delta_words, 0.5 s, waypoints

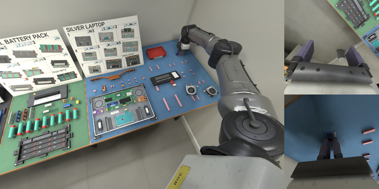R 302 600 691, 0 100 0, 10 0 -99, 12. L -531 279 -129, 0 100 0, 67 0 74, 94. Base. Head -48 62. Camera 613, 0 88 47, 100 0 0

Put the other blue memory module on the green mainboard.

R left 3 up 32 near 4 ccw 2 close 2 L near 1 B500500500 E500500
